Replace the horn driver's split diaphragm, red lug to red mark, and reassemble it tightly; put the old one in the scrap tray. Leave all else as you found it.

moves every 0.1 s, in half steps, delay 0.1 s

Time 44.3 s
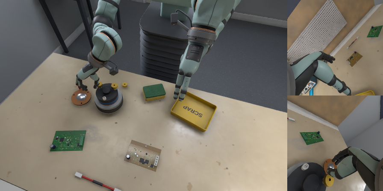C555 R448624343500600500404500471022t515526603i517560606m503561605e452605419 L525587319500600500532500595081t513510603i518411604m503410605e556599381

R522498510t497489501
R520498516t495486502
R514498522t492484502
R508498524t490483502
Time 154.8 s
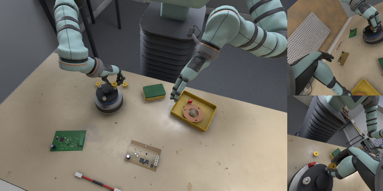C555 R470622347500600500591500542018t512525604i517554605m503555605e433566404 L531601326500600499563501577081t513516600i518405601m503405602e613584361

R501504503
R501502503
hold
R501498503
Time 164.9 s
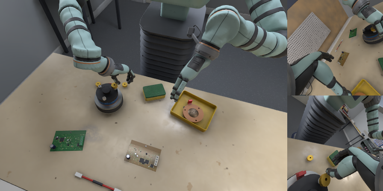C555 R478623349500600500591500542024t516524604i518561606m503561605e434568404 L531601326500600499563501577081t513516600i518405601m503405602e613584361

R488498485t494493501
R481498489t496491501
R477498494t498489501
R474498502t501488501
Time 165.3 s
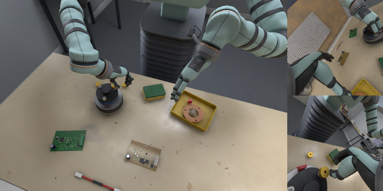C555 R476623346500600500591500542024t508524603i518561606m503561605e436567402 L531601326499600499563501577081t513516600i518405601m503405602e613584361

R467498506t503489501
R466498508t506492501
R478498507t506498501
Rt503503501
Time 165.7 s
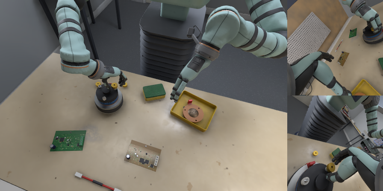C555 R470623346500600500591500542036t510512604i518561606m503561605e434567403 L531601326500600499563501577081t513516600i518405601m503405602e613584361

R501496503t502505500
Rt500505500
hold
hold
hold
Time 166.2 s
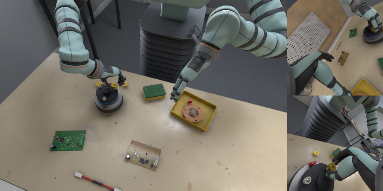C555 R470623347500600500591500542031t513517605i518561606m503561605e434567403 L531601326500600499563501577081t513516600i518405601m503405602e613584361

R510498514e496496502
R519498522
R518498524
R517498521t501504499
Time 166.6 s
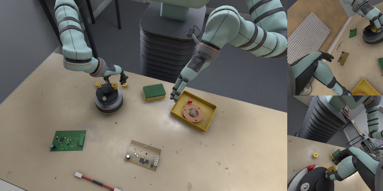C555 R472623349500600500591500542036t512513605i518561606m503561605e432566405 L531601326500600499563501577081t513516600i518405601m503405602e613584361

R519496515t501508499
R523496509t500510499
R525496502t498511499
R522496496t496510499
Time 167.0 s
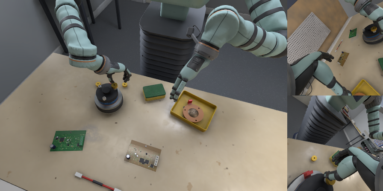C555 R475624352500600500591500542034t517515605i518561606m503561605e431567406 L530601326500600499563501577081t513516600i518405601m503405602e613584361

R518496488t493508498
R513498485
R504498483t493501499
R496498485t497498500
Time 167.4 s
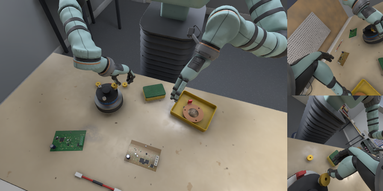C555 R479624349500600500591500542024t512524603i518561606m503561605e434567404 L531601326500600499563501577081t513516600i518405601m503405602e613584361

R489496488t500495501
R484496492t502493502
R478498497t503491502
R476498500t504489502
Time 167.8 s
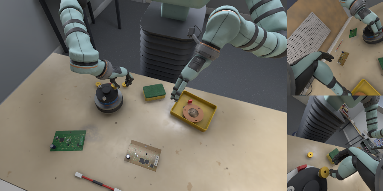C555 R477623346500600500590499543023t509526603i518561606m503561605e436567402 L531601326499600499563501577081t513516600i518405601m503405602e613584361

R476500508t505489502
R479500517t508489502
R487498523t510494501
R496496524t510499501
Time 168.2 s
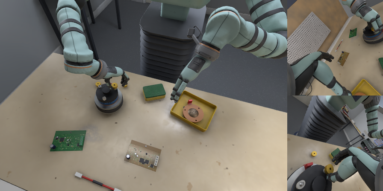C555 R472624347500600500590500543036t510512605i518561606m503561605e434567403 L531602326500600499563501577081t513516600i518405601m503405602e613584361

R507496522t506502500
R512496518t500505500
R515498513t496505499
R519498508t495506499
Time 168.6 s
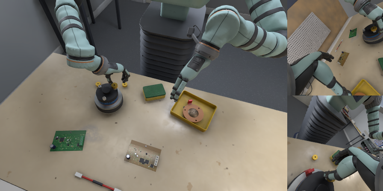C555 R474623351500600500591500542035t517513605i518561606m503561605e431567406 L531601326500600499563501577081t513516600i518405601m503405602e613584361

R521498502t494506499
R519496496
R518496491t491505499
R514496483t490503499
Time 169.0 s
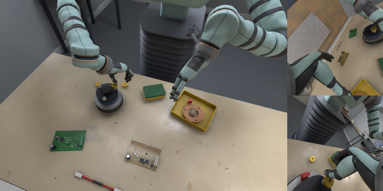C555 R477623351500600500591500542029t519519604i518561606m503561605e432568406 L530601327500600499563501577081t513516600i518405601m503405602e613584361

R503498481t490500500
R495498482t492497500 L500498500
R487498487t496496501
R484498492t499495501
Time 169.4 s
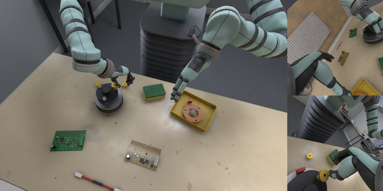C555 R478623347500600501591500542026t508523604i518561606m503561605e435568403 L531602326500600499563501577081t513516600i518405601m503405602e613584361

R481498497t502494501
R477498501t503493501
R471498507t505494501
R467498509t507495501
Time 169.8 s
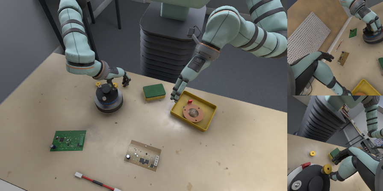C555 R474624346500600500590500543030t505518604i518561606m503561605e436567402 L531601326500600499563501577081t513516600i518405601m503405602e613584361

R480498508t508498501
Rt504501500
Rt501503500
R502496501
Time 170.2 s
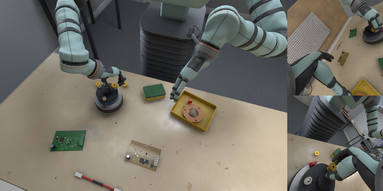C555 R470624347500600500591500542033t513515605i518561606m503561605e434567404 L530601326500600499563501577081t513516600i518405601m503405602e613584361

hold
hold
R508496513
R519496522e487496508
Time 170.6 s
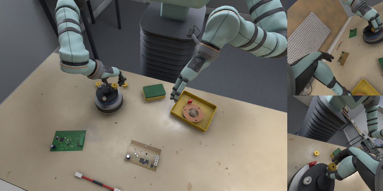C555 R470624347500600500591500542030t513518605i518561606m503561605e434567403 L531601326500600499563501577081t513516600i518405601m503405602e613584361

R518496524e487496508
R517496521
R520496516t500507499
R523496509t499509499
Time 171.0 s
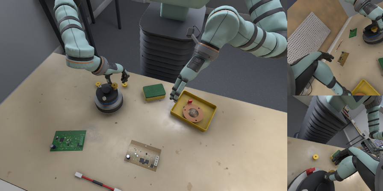C555 R473624351500600500591500542037t514511605i518561606m503561605e431567406 L530601326500600499563501577081t513516600i518405601m503405602e613584361

R525496502t498510498
R522496496t496510498
R518498488t494508498
R511498483t492504499
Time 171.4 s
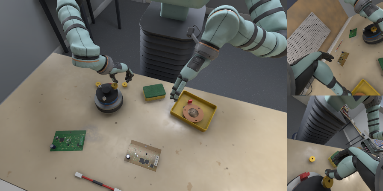C555 R477623351500600500591500542027t517521604i518561606m503561605e431567405 L530601326500600499563501577081t513516600i518405601m503405602e613584361

R504498483
R496496485t496498501
R488496489t498496501
R484496492t499495501
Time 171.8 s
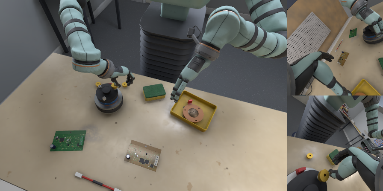C555 R478623347500600501591500542023t510525603i518561606m503561605e435567402 L531601326500600499563501577081t513516600i518405601m503405602e613584361

R479498495t501492502
R476498500t503490502
R469500506t505489502
R464500510t508490502
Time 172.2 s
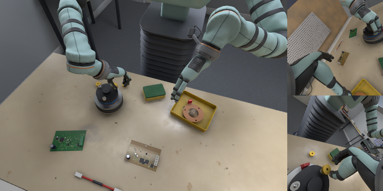C555 R474623346500600500590500543027t505521604i518561606m503561605e436567402 L531601326499600499563501577081t513516600i518405601m503405602e613584361

R474498509t509494501
Rt504500500
Rt500503500
hold
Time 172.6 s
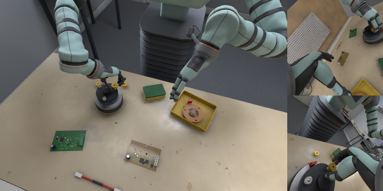C555 R470624347500600500591500542034t514515605i518561606m503561605e434567403 L530601326500600499563501577081t513516600i518405601m503405602e613584361

Rt499503500
hold
hold
Rt500504500i500496500m500497500
Rt500506500i500494500m500495500
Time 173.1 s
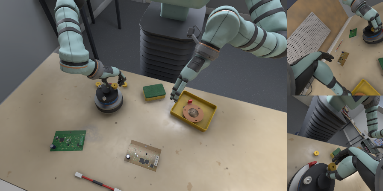C555 R470624347500600500591500542030t513518605i518561606m503561605e434567403 L531601326500600499563501577081t513516600i518405601m503405602e613584361

Rt500506500i500494500m500495500
Rt500506500i500494500m500494500
Rt500502499i500498499m500499499
Rt500509497i500494498m500498499
Rt501517494i500490496m500496498
Rt502520493i499488496m500494498
R502496504500504500500i499488496
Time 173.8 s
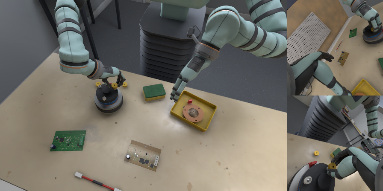C555 R470624347500600500591500542018t513524604i518554605m503555605e434567403 L531601326500600499563501577081t513516600i518405601m503405602e613584361

R503496502500524500500t502519494i499487496m501494498
R503496502500548500500
R502496504497570501500
R501496503498586499500e446494555
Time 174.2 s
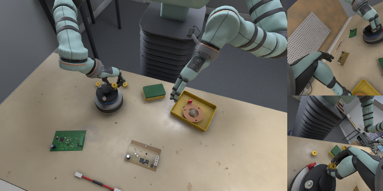C555 R470624347500600501597500525017t513524604i518553605m504554605e430567407 L530601326500600499563501577081t513516600i518405601m503405602e613584361

R502496501500590500500
R502498501500592500500
R500498500500592500500
R499498502500592500500
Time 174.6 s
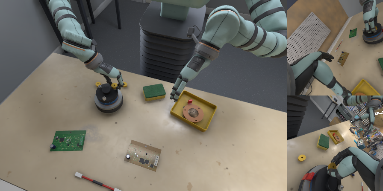C555 R470624347499600501591501459017t513524604i518553605m504555605e419565418 L531601326500600499563501577081t513516600i518405601m503405602e613584361

R499498502498592499500
R501498503498590499500
R501498503500592500500
R500498500499588502500m500492497
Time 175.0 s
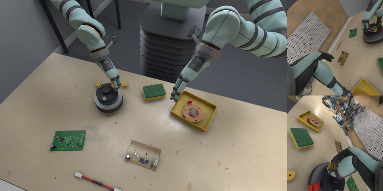C555 R471624347500600501545501411017t512525604i518554605m504556605e415559422 L531601326500600499563501577081t513516600i518405601m503405602e613584361

R498496499497556501500
R497496501
hold
hold
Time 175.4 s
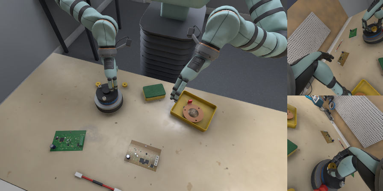C555 R471624346501600500504500400017t513525604i518554605m504555605e417564421 L531601326500600499563501577081t513516600i518405601m503405602e613584361

R497498501502546501500
R497498501502586501500
R497496501499562502500
R497496501499522502500
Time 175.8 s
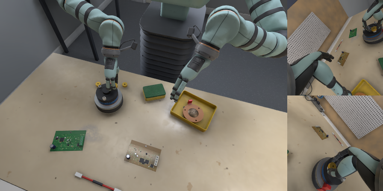C555 R470624346501600500473501404017t514525604i518554605m504555605e420566417 L531601326500600499563501577081t513516600i518405601m503405602e613584361

hold
hold
R497498501500546500500
R497496501500586500500e549510449
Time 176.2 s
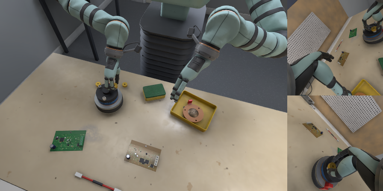C555 R470624346500600500463500407017t514524604i518554605m504554605e422567416 L531601326500600499563501577081t513516600i518405601m503405602e613584361

R499496502499562502500t500516494i499489496m500496498
Rt500517494i499488496
R498496503500504500500t501520493i499488496m500495498
hold
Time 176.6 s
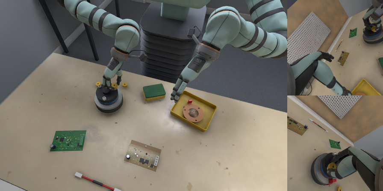C555 R470624346500600499429500429017t514524604i518553605m503554605e428569409 L531602326499600499563501577081t513516600i518405601m503405602e613584361

hold
R498496503500496500500t501515496i499490497m500496499
R498496503500488500500t500505499i500497499m500499500
R498496503500472500500t500499500i500501500m500501500
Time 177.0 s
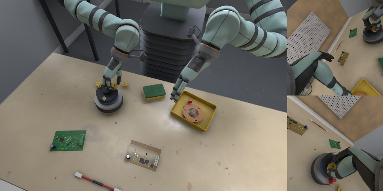C555 R470624346500600500429500429017t514524604i518554605m503554605e428569409 L531601326500600499563501577081t513516600i518405601m503405602e613584361

R498498503500456500500t500499500
R498498503500436500500t499498500i500502500m500502500
R501496503500422500500t499498500i500502500m500503500
R501496503500416500500t499496500i500505500m500505500
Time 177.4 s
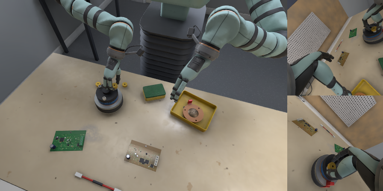C555 R470624346500600500455500411021t514522605i518556606m503555605e423568414 L531601326500600499563501577081t513516600i518405601m503405602e613584361

R501496503501414498500i500505500
R501496503499412497500t499497500i500503500e473466525
R501496503498412499500t499499500
R501496503498414499500
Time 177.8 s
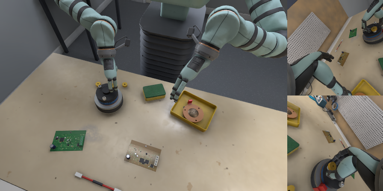C555 R470624346500600501517501401030t513518605i518561606m503560605e416563421 L530601326500600499563501577081t513516600i518405601m503405602e613584361

R500494500499420497500
R500492500497450498500i499500500
hold
hold
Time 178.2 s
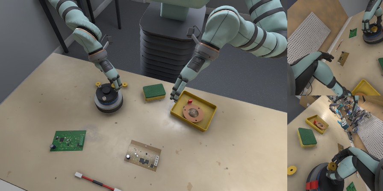C555 R470624347500600500565500424030t513518605i518561606m503560605e415558421 L530601326500600499563501577081t513516600i518405601m503405602e613584361

hold
R502498501t500504500i500496500m501498501
Rt500506500i500494500m501496501
Ri500494500m500495500
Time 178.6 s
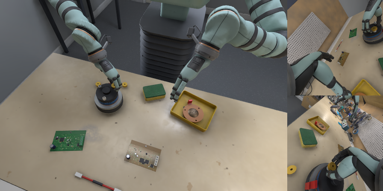C555 R470624346500600500566500425027t513519605i517559606m503560605e415558421 L531601326500600499563501577081t513516600i518405601m503405602e613584361

Rt500505500i500494500m500494500
Rt500503499i500497499m500499499
Rt501508498i500494498m500498499
Rt501513496i500491497m500497498
Rt501514496i500490497
R501496503500502500500t501515496i499489497m500495499
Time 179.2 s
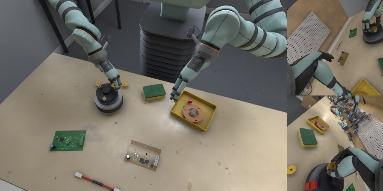C555 R470624346500600500566500425019t513524604i518556605m503555605e415558421 L531601326500600499563501577081t513516600i518405601m503405602e613584361

R502496501500520500500
R502496501500534500500t502515495i499488496m500495498
R501496503500524500500
R499496502t502516495
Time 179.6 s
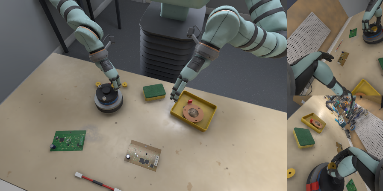C555 R470624346500600500555500416018t512524604i518555605m503554605e415558422 L531601326500600499563501577081t513516600i518405601m503405602e613584361

R500496500500502500500
Rt502517494i499487496m501495498
Rt502519493i499486495m501494498
R501496503500506500500
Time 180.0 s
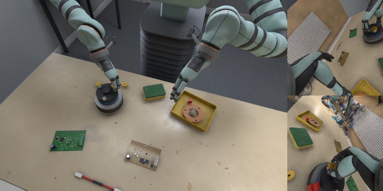C555 R470624346500600500551500414017t513524604i518555605m503554605e415558422 L531601326500600499563501577081t513516600i518405601m503405602e613584361

R501498503502542501500e504530505
R502498501502576501500
R500494500497562501500
R500496500497528501500
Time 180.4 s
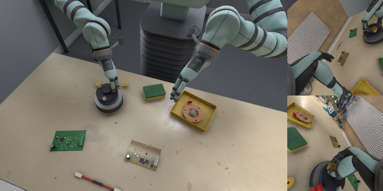C555 R470624346500600501524501403017t512525604i518555605m504554605e416562422 L531601326500600499563501577081t513516600i518405601m503405602e613584361

hold
hold
R499496502500546500500
R499496502500584500500
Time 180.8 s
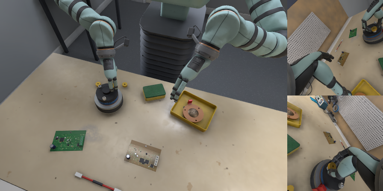C555 R470624346500600500512500401017t512524604i518554605m504554605e416564422 L531601326500600499563501577081t513516600i518405601m503405602e613584361

R500494500499562502500
R500494500499522502500
R499496502t504520493i499487496m500495498
hold
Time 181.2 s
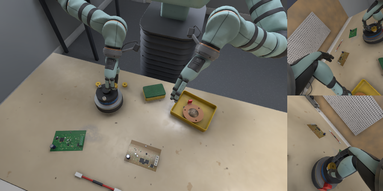C555 R470624346500600500471500404017t512524604i518554605m504554605e421568417 L531601326500600499563501577081t513516600i518405601m503405602e613584361

R499496502500508500500
R499496502501546498500
R499496502500580500500
R502496501499560502500
